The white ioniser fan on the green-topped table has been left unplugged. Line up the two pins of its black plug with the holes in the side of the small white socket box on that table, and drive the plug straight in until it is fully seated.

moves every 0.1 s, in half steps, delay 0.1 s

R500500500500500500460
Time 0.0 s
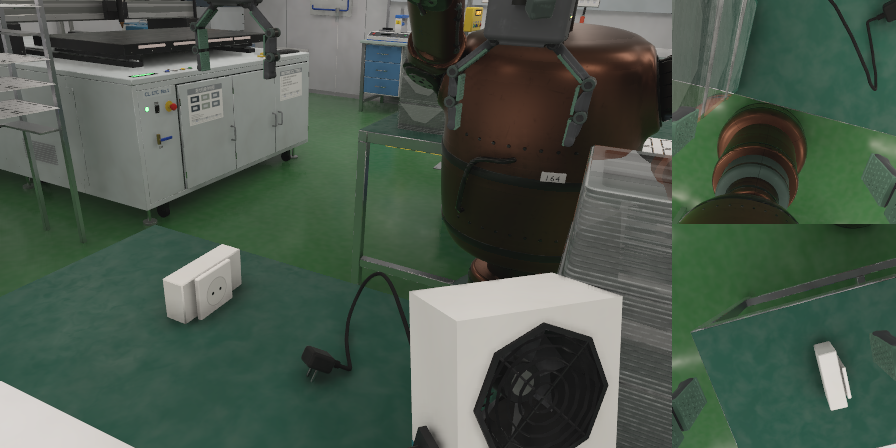C524 R455536496500600500589500454138e536489463 L560542423500600500411500546138e642497404

R505508484499492503460 L504488498
R511520459496480504460 L511468495e511476508
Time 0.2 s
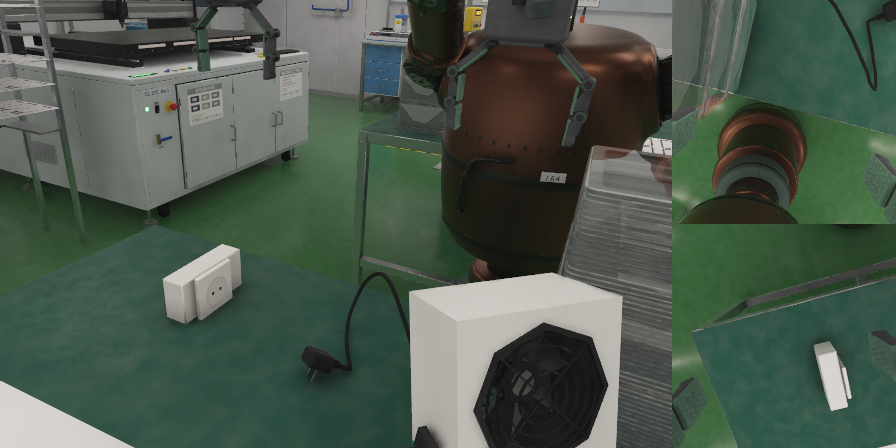C524 R455536496500600500589500454134e536489463 L560542423500600500411500546138e642497404

R518530437495468507460 L516452492e522460513
R518534428493462508460 L521446492e521456516
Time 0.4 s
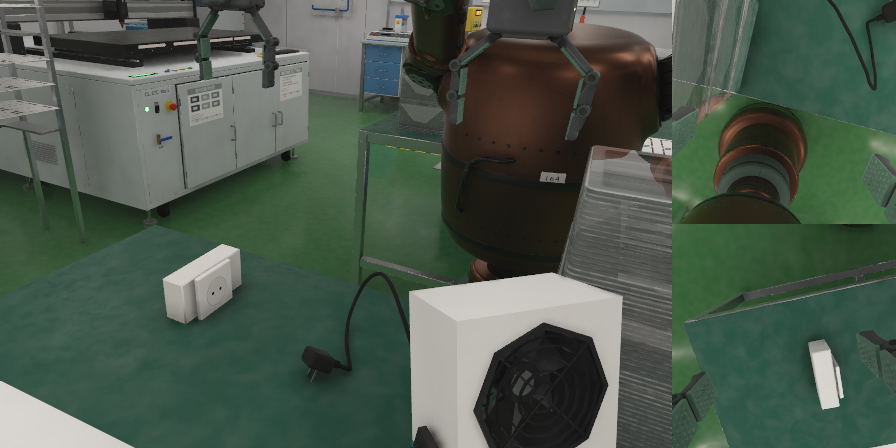C524 R456538491498600498592501461118e539490462 L561539422500600500411500546138e643496404

R519536430493458508460 L519446493e520458517
R515536432491458509460 L518446491e521456519
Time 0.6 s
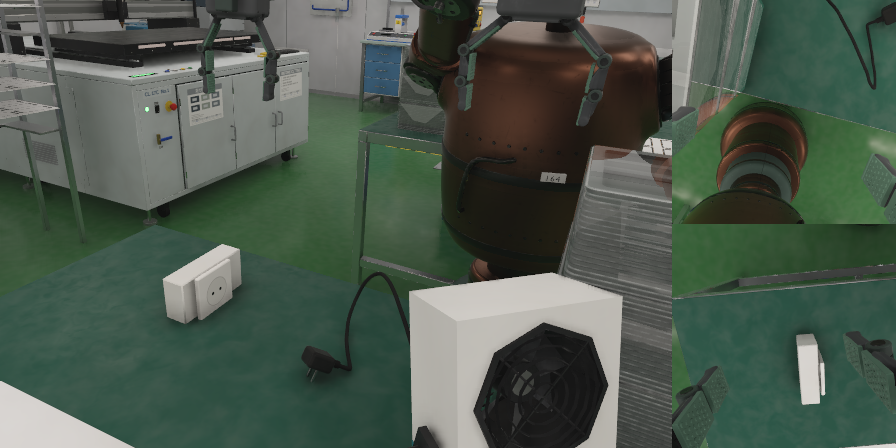C524 R458542484496600496596503473100e543492460 L563534421500600500411500546138e645491406

R517534436490458507461 L518446491e519458520
R516530438488458508500 L518446491e519462520
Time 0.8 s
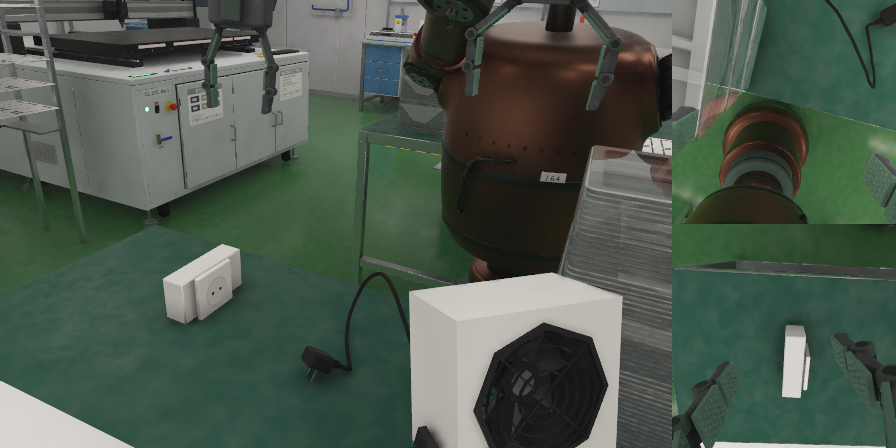C524 R460545478494600493599505486082e548494459 L565529420500600500411500546138e647487407

R516528443489458505500 L514458493e514472515
R514528444489458505500 L507478496
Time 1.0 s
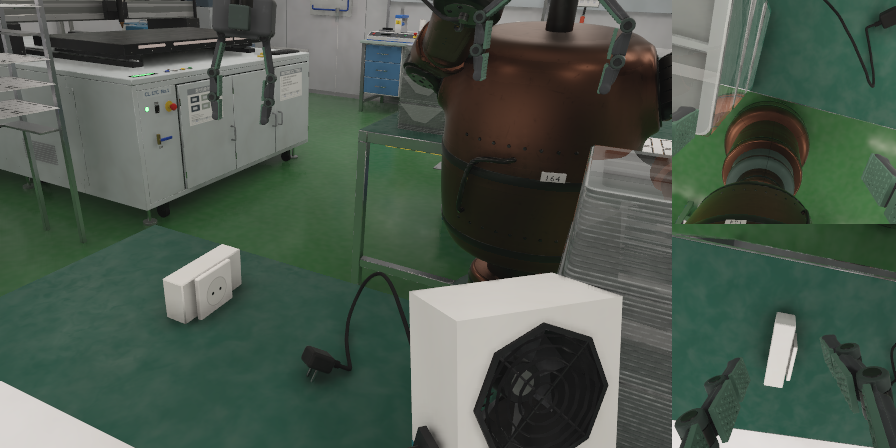C524 R462548472493599488600507500064e551495458 L566524419500600500411500546138e649484409

R515530445489456505500
R516530447487456504500
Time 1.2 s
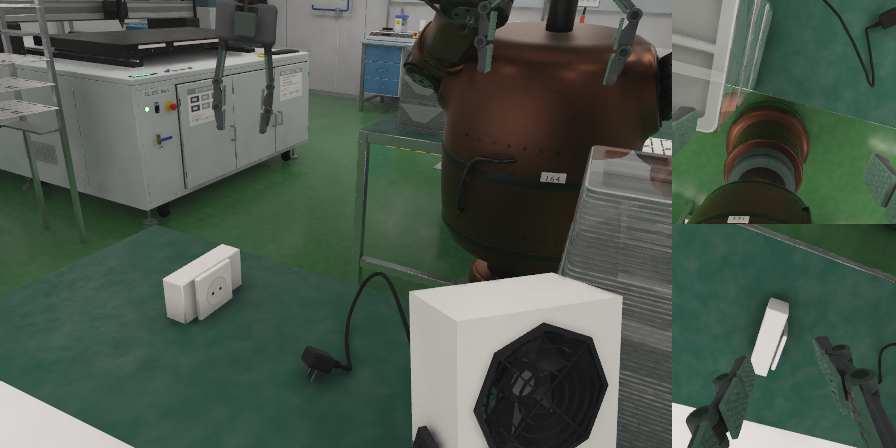C524 R463551467494599484599508514057e553495458 L567522419500600500411500546138e650482410

R514528448486458503500
R514526448487458502500
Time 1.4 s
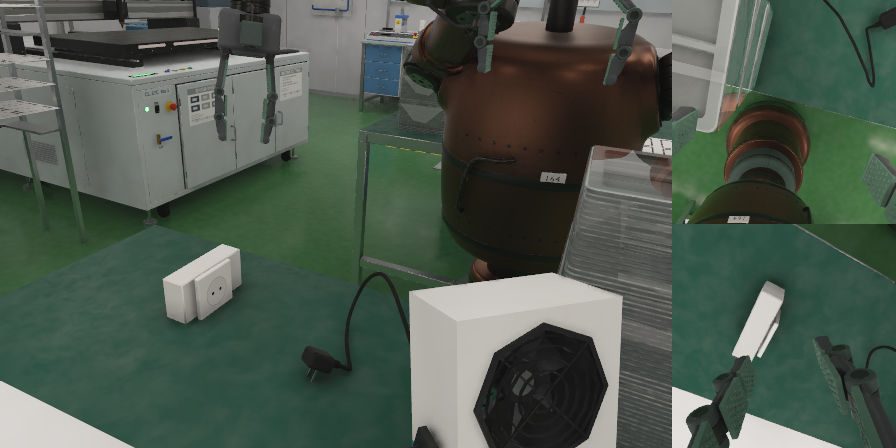C524 R464554462495598480596511527057e555496457 L567522419500600500411500546138e650482410

R514528448487458502500
R515528450487458502500
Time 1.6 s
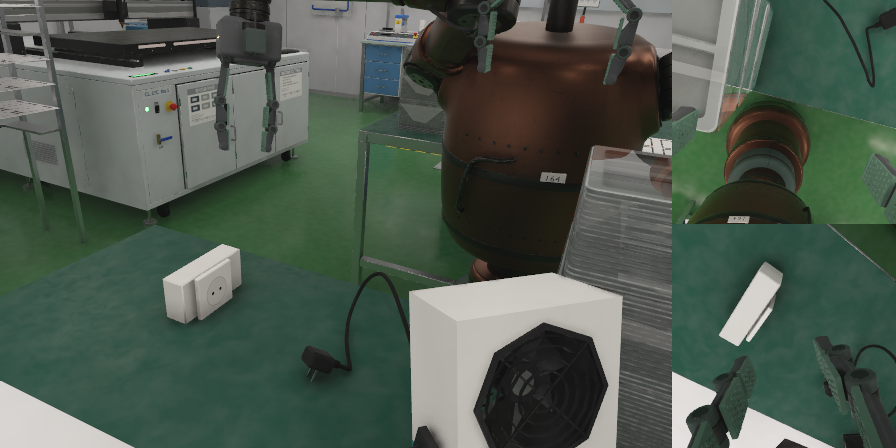C524 R466556457498597475591512540057e555497457 L567522419500600500411500546138e650482410

R515528450487458500500e491500500
R514526451487458497500e483496502
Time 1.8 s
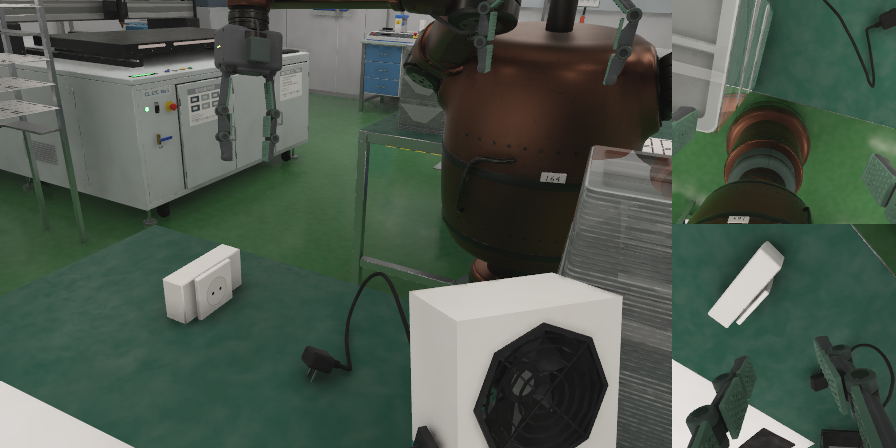C524 R467559452501596471585514551057e555498457 L567522419500600500411500546138e650482410

R514526453487458497500
R516528452487458497500
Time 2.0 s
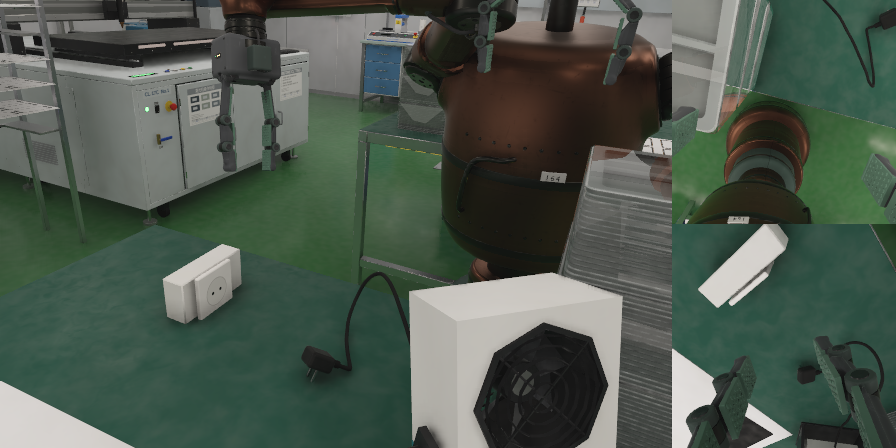C524 R469561447506595468577516562057e554497457 L567522419500600500411500546138e650481410

R516528452487458496500
R516528452488458495500
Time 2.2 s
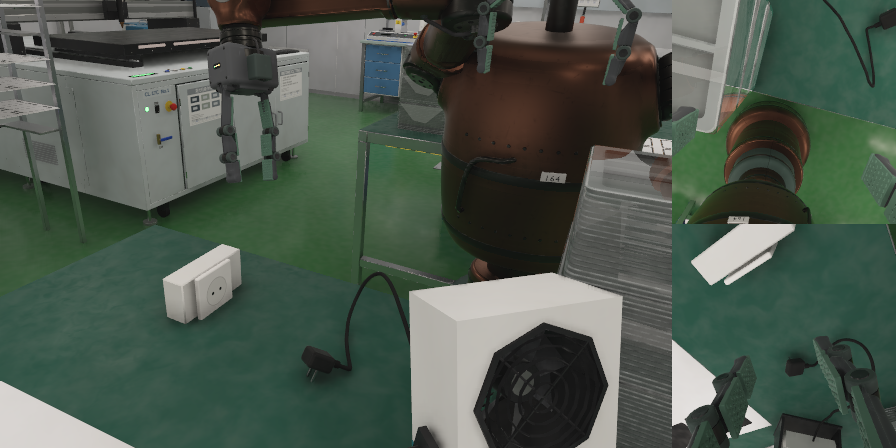C524 R470564443512593466568517572057e552498457 L567522419500600500411500546138e650482410

R516528452488458495500
R516530452488458495500
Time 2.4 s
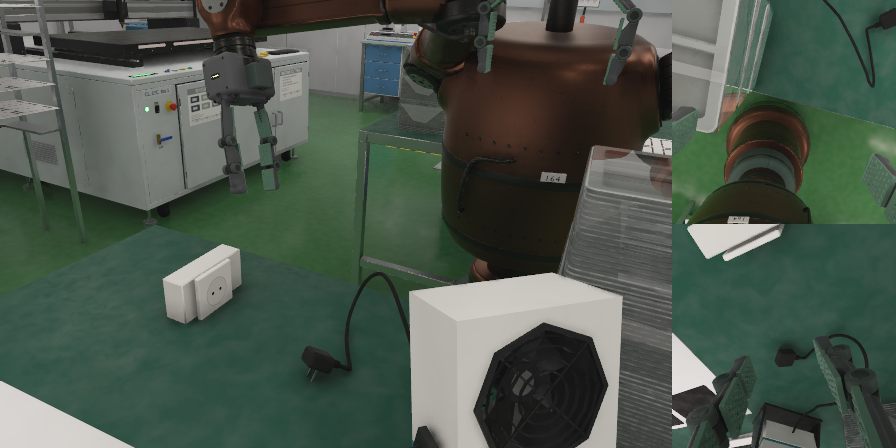C524 R472567438519592465557519580057e549499456 L567522419500600500411500546138e650482410

R516530452487458493500
R516530452489458492500
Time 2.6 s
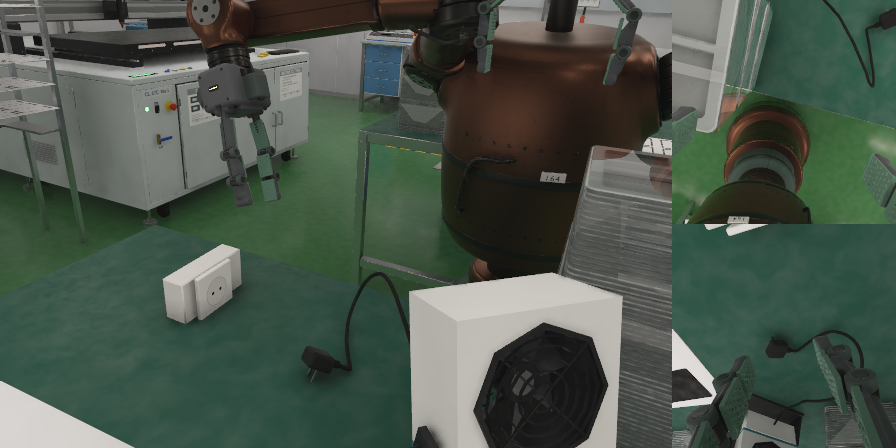C524 R473570434525590465546521586057e547500456 L567522419500600500411500546138e650482410

R516532452491458491500
R518532451491458491500
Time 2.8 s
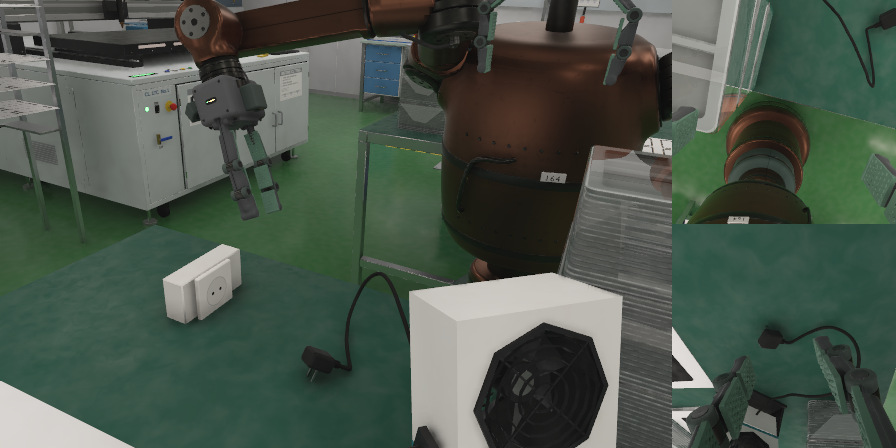C524 R475573429533588466534522591057e543502456 L567522419500600500411500546138e650482410

R520534450491458491500
R519534448493460490500
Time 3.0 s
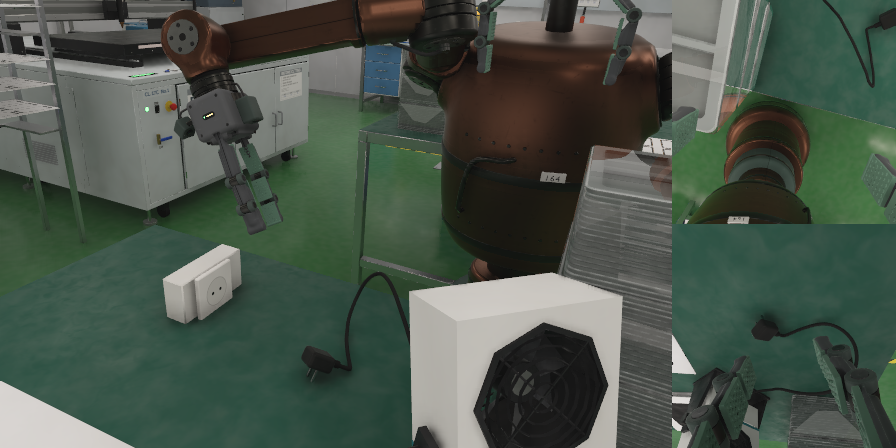C524 R477576424540586469522523595057e539504456 L567522419500600500411500546138e650482410

R519538448495460489500
R521540447494460487500
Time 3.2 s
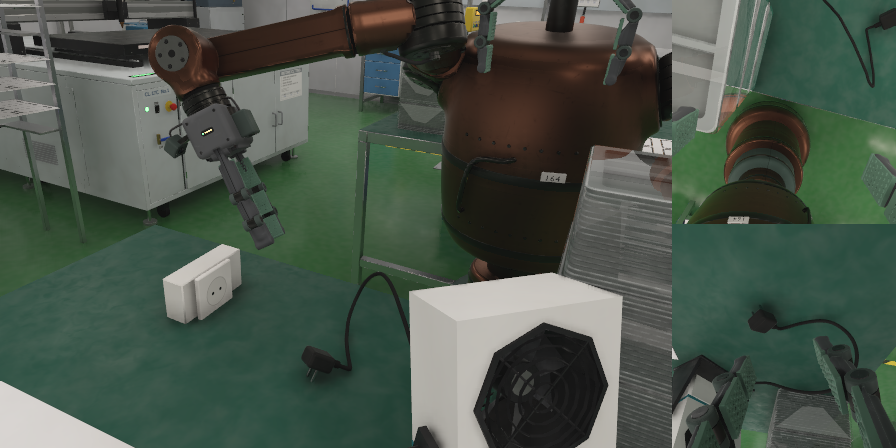C524 R478579419547584474510524596057e535507456 L567522419500600500411500546138e650482410

R522544446494458487500
R524546445495458489500
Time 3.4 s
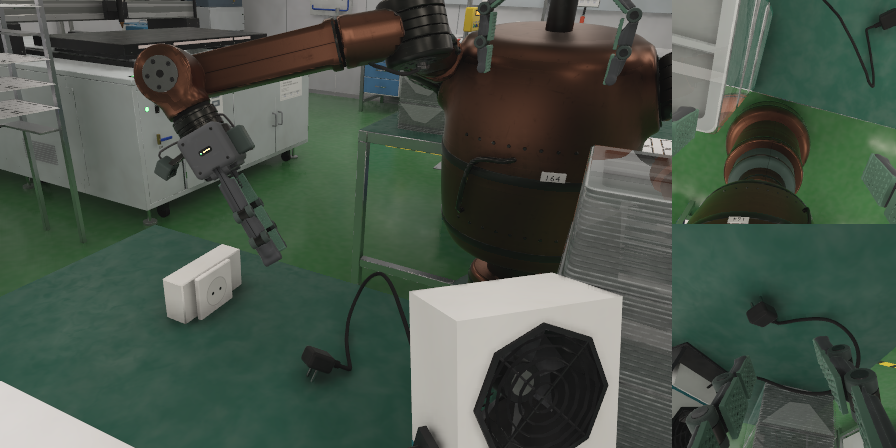C524 R480583414554582480497526597057e530512456 L567522419500600500411500546138e650482410

R526550445496460488500
R526556445496462488500
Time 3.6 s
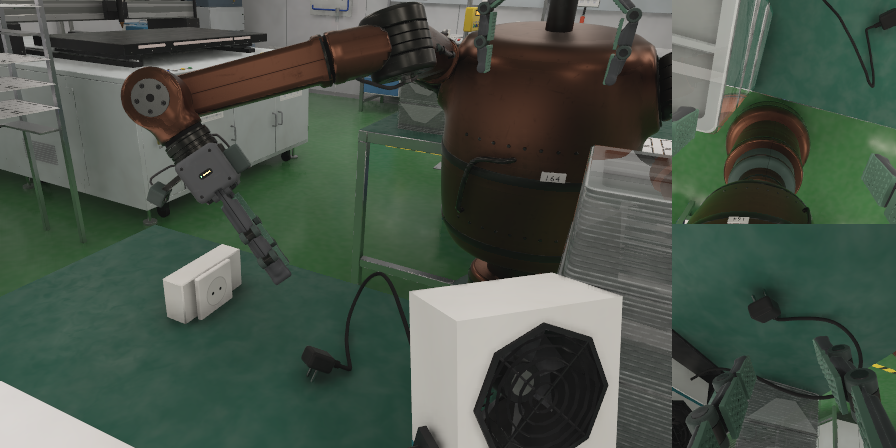C524 R483588409559580487484527595057e524517456 L567522419500600500411500546138e650482410

R526558449497468490500
R524556459498474492500
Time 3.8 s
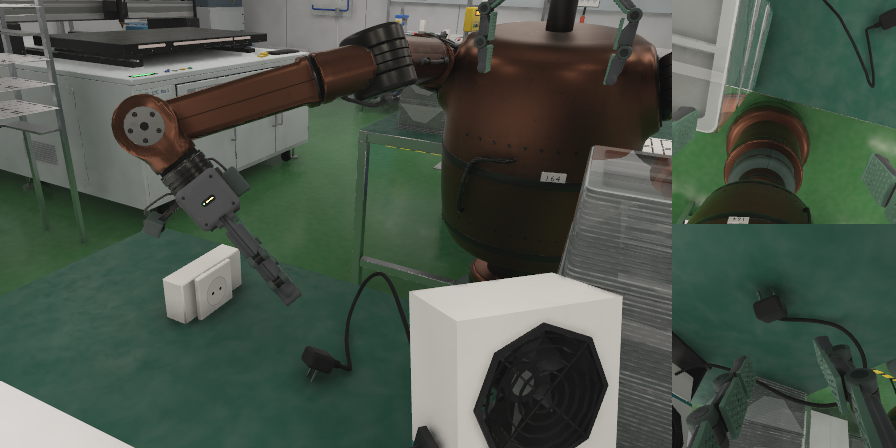C524 R485593404563577495474528592057e518524458 L567522419500600500411500546138e650482410

R523550471497484495500
R522548480
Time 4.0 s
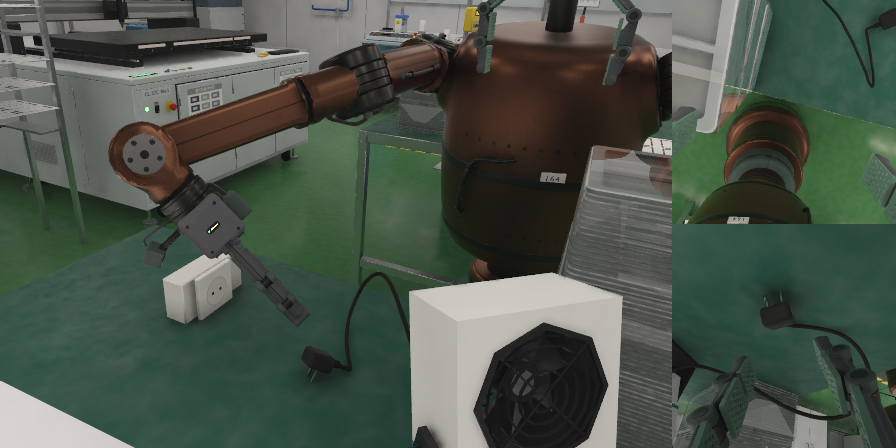C524 R488598401565576501466528590057e510532461 L567522419500600500411500546138e650482410

R515536486
hold
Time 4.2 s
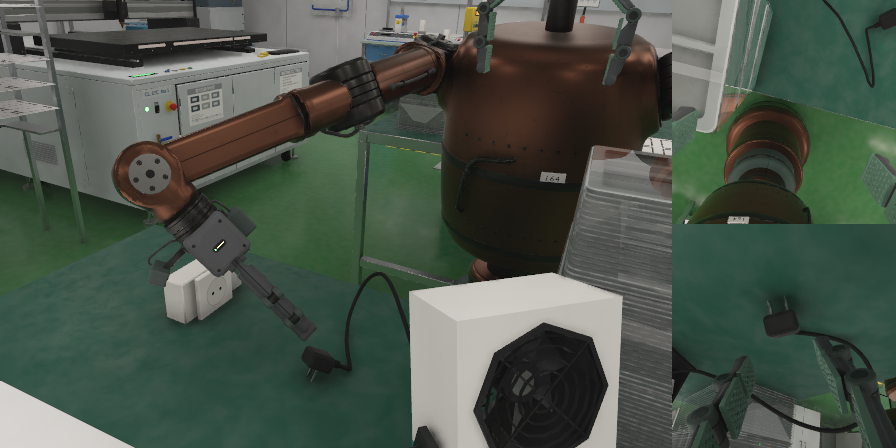C524 R490603399566575501465529589057e507538463 L567522419500600500411500546138e650482410

hold
hold
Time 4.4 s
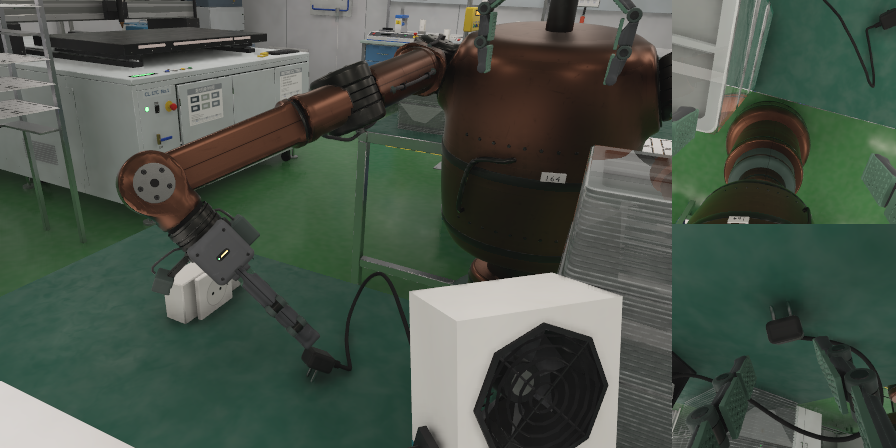C524 R490604398566575501465529589057e507539463 L567522419500600500411500546138e650482410

hold
R503502501501500502500
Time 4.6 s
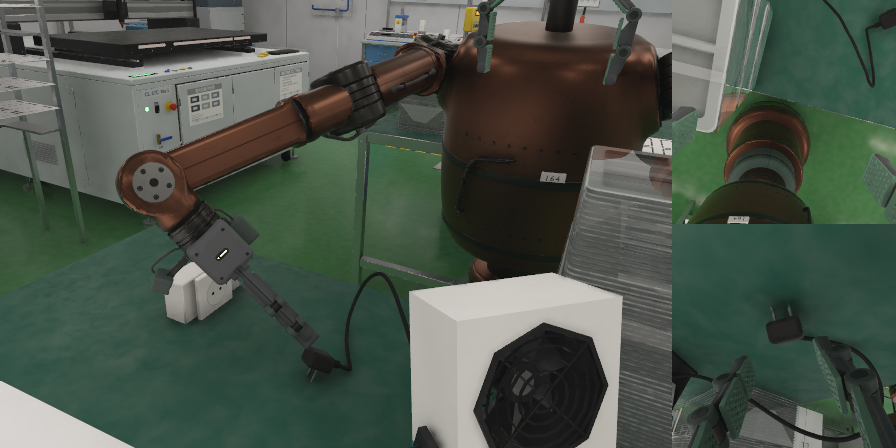C524 R490604398566575500466529589057e507539463 L567522419500600500411500546138e650482410

R515516504504496507500
R530532507504494513500
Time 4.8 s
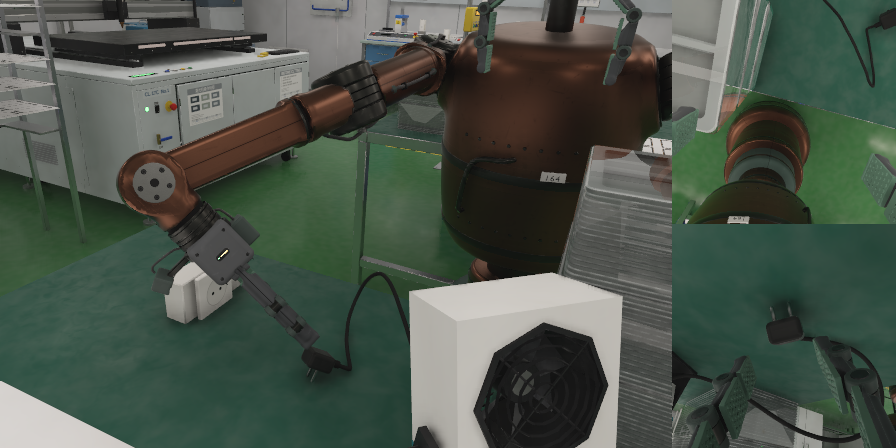C524 R490605398565576501465529589057e507539463 L567522419500600500411500546138e650482410

R542546508504494513500
R544550507503496510488
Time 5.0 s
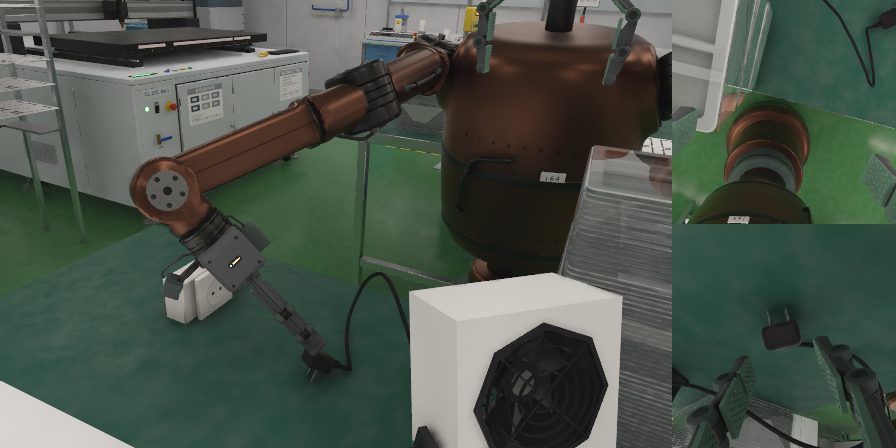C524 R494608399562578503462526589057e513538460 L567522419500600500411500546138e650482410

R536546505
R526534503
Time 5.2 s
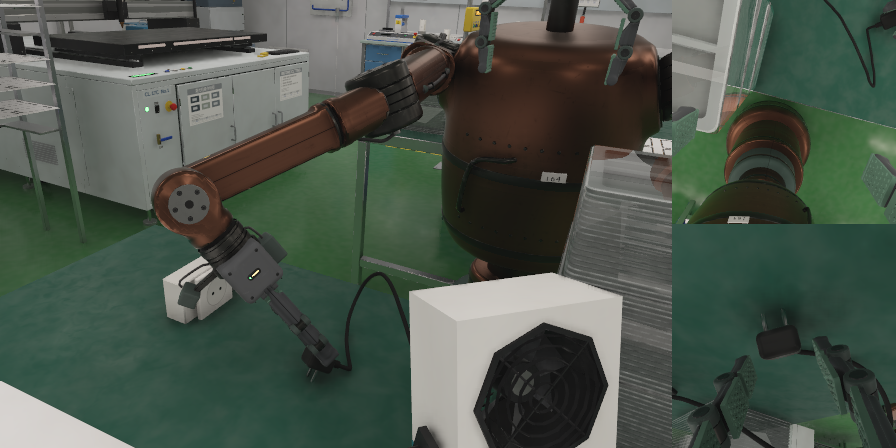C524 R498613400560580504461525589053e520537456 L567522419500600500411500546138e650482410

R513518500
hold
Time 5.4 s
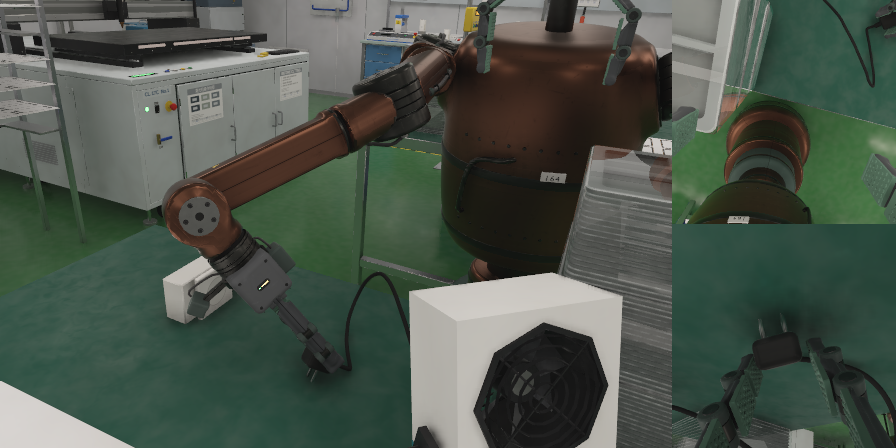C524 R500616400560580504461525589045e524538455 L567522419500600500411500546138e649482410

hold
R499498503500500500460
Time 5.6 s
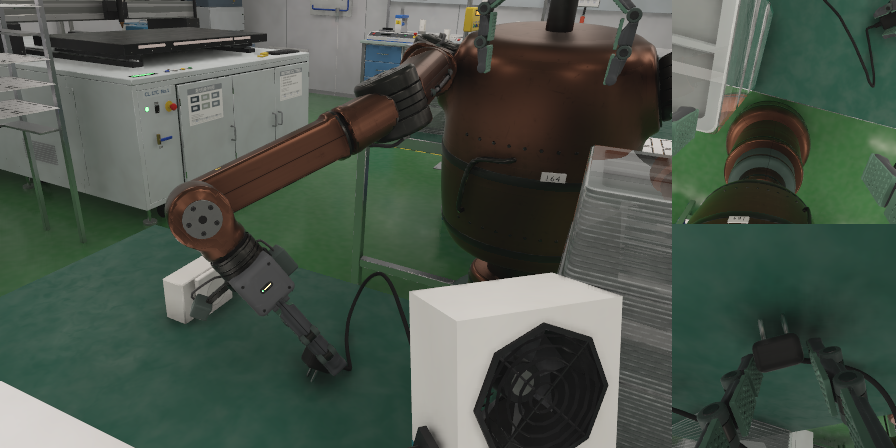C524 R500617400560580504460525589045e524539455 L567522419500600500411500546138e649482410

R501498502500500500460
R501498502500500500460
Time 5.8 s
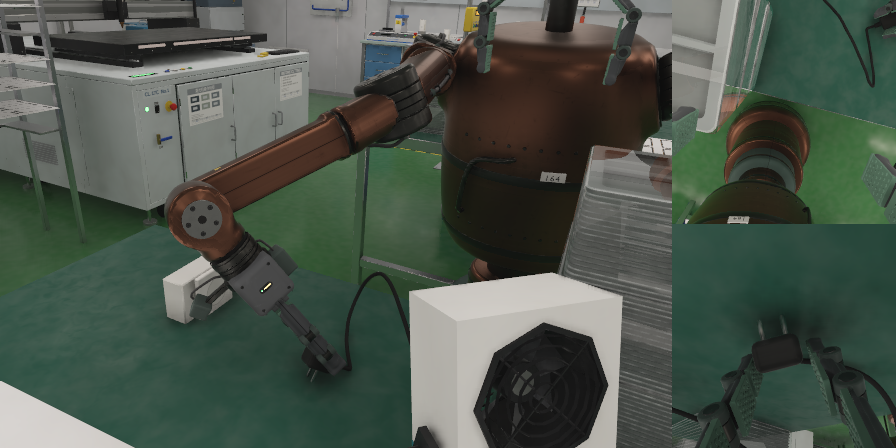C524 R500617400560580504461524589042e524539455 L567522419500600500411500546138e650482410

R502500499500500500461
R500500500
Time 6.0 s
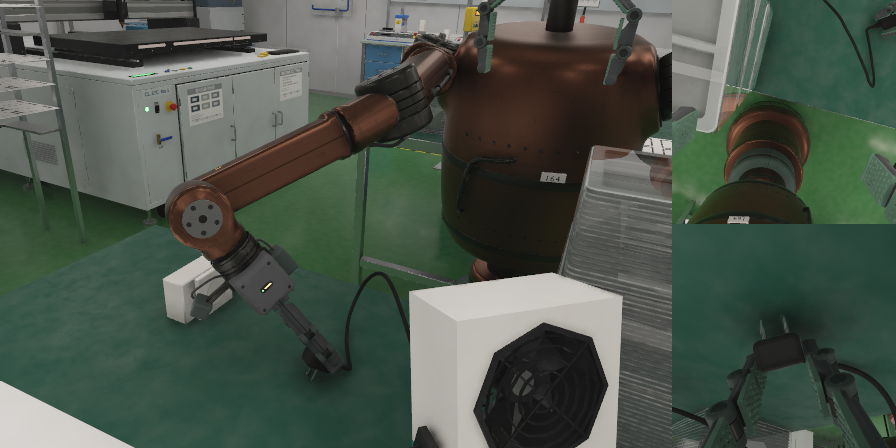C524 R500616400560580505460524589036e525538455 L567522419500600500411500546138e650482410

hold
hold
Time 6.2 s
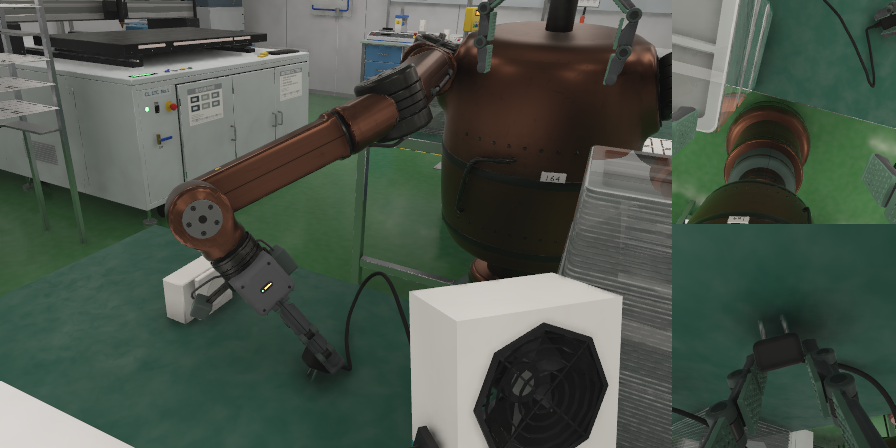C524 R500616400560580505460524589035e524539455 L567522419500600500411500546138e650482410

hold
R500498500
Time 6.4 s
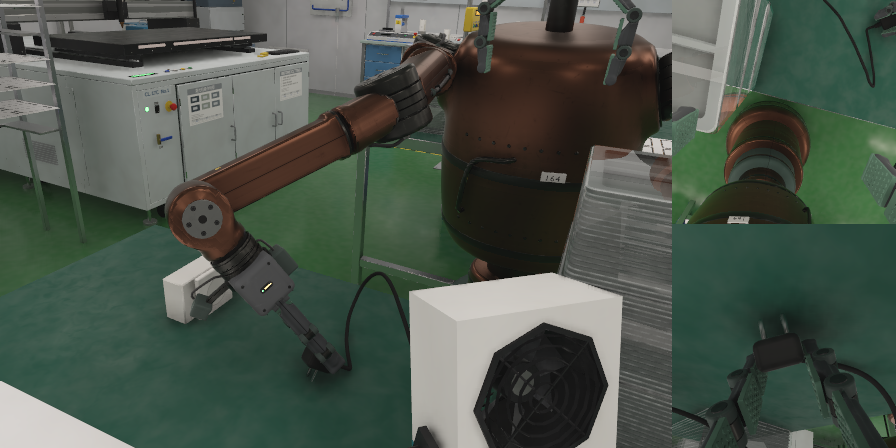C524 R500616400560580505460524589035e524539455 L567522419500600500411500546138e650482410

R500486500
R500474500
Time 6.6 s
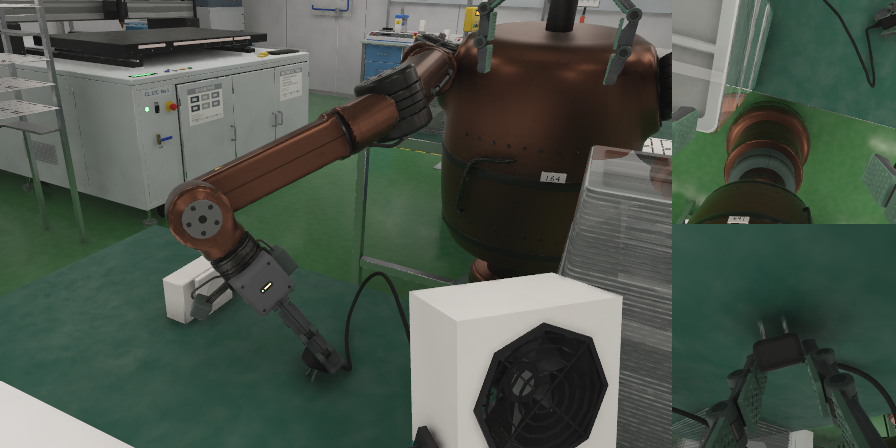C524 R500616400560580505461524589035e524539455 L567522419500600500411500546138e650482410

R501458502
R501456502
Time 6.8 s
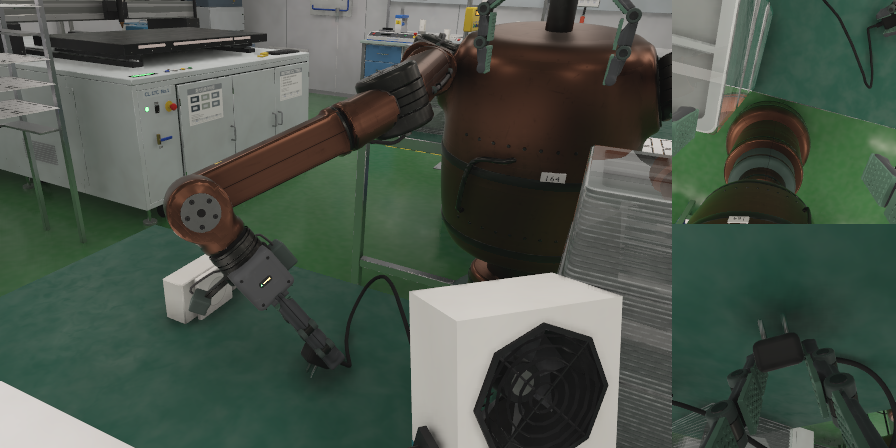C524 R500614400560580504461525589035e525537455 L567522419500600500411500546138e650482410

R500466500
hold
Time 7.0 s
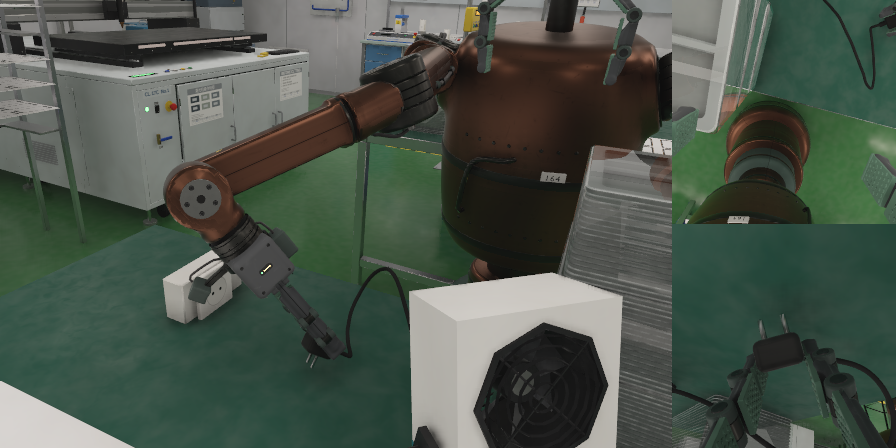C524 R500609400560580504461525589035e526535454 L567522419500600500411500546138e650482410

R501496502
hold
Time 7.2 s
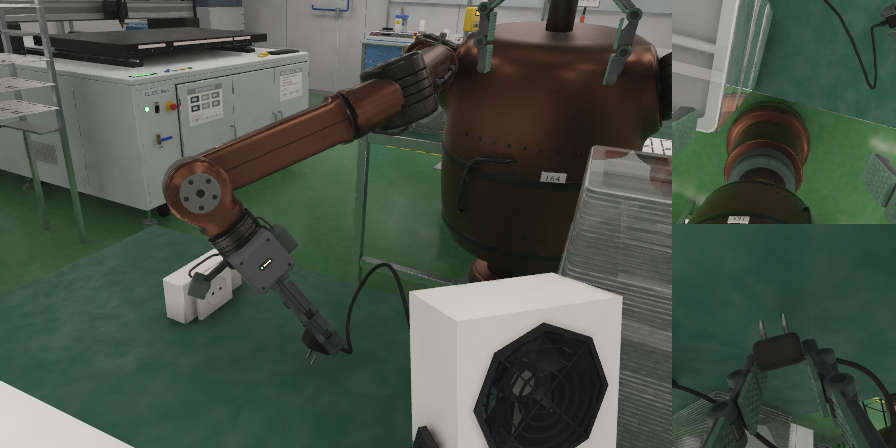C524 R500608400560580504460524589035e526534454 L567522419500600500411500546138e650482410

hold
hold
hold
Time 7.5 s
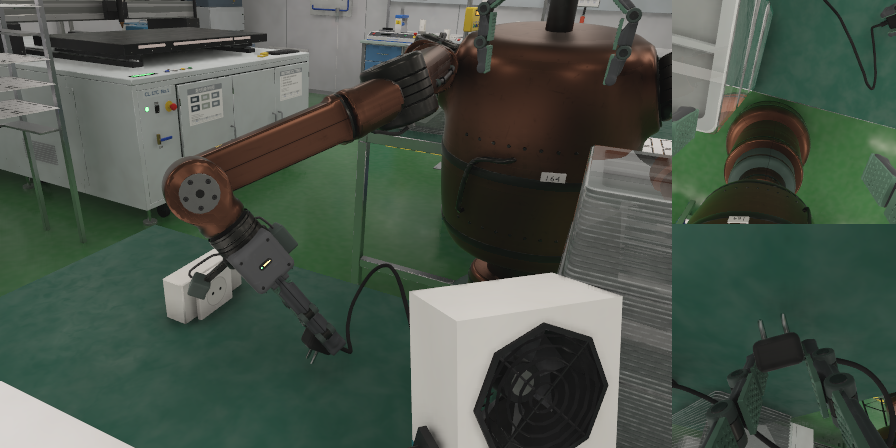C524 R500608400560580504461525589035e526534454 L567522419500600500411500546138e650482410

R487496513499510507500e529476495
R472494529497520517500e556454488
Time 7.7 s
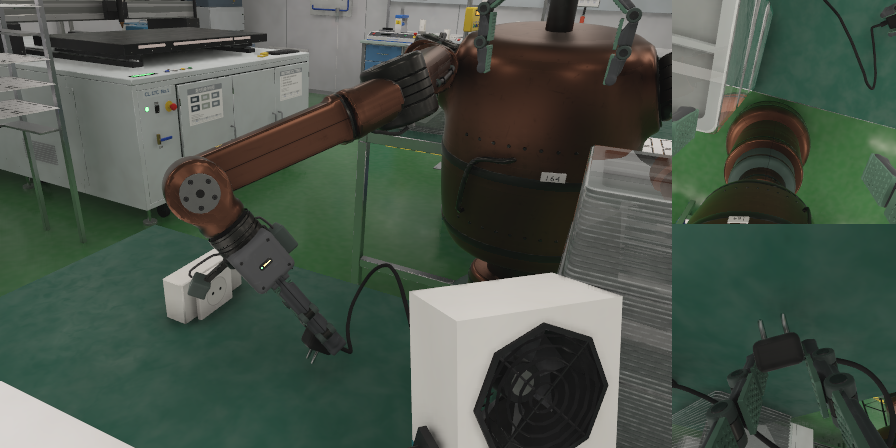C524 R500608400560580504461524589035e526534454 L567522419500600500411500546138e650482410

R465492542496528524500
R466494544499530530500
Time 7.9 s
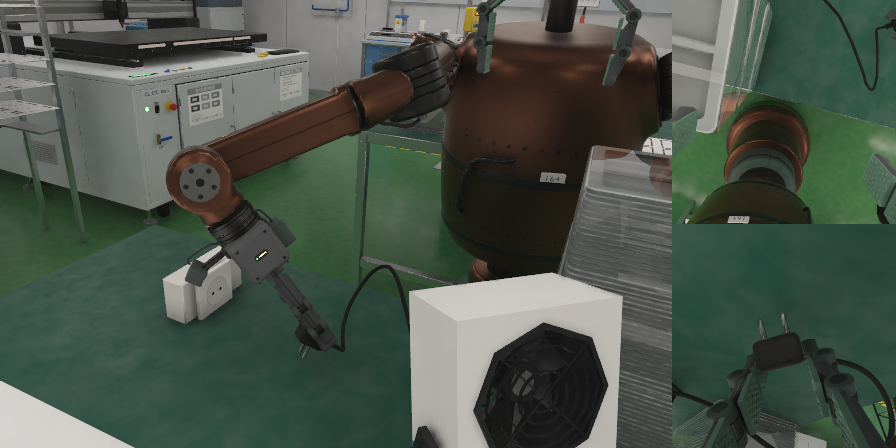C524 R497608403555584498467524591035e531530453 L567522419500600500411500546138e650482410

R467498541502532530500
R469500536504532530500
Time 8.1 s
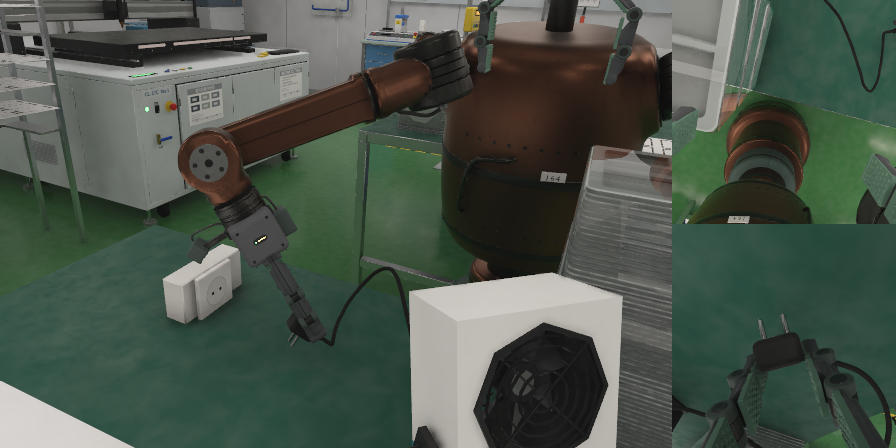C524 R494608407546588492474522594035e538526452 L567522419500600500411500546138e650481410

R469502536505532529500
R470502535505534529500 L501498502
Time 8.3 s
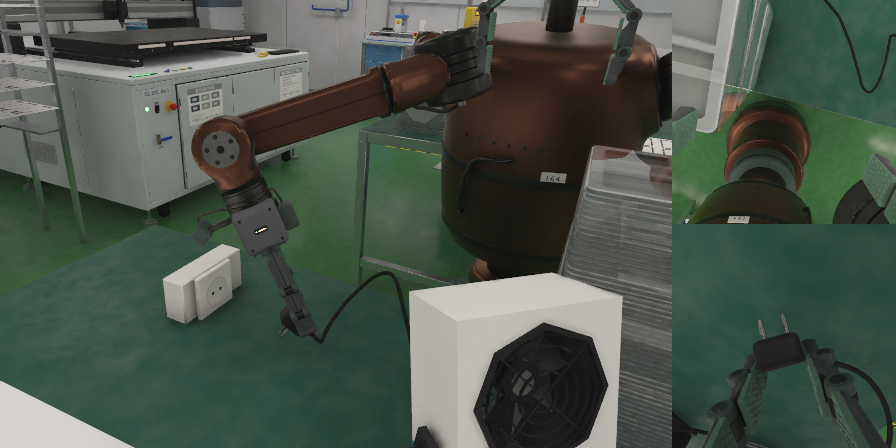C524 R491608410537592488482519597035e545524451 L567522419500600500411500546138e649482410

R472504534508534530500
R471504532510534529500
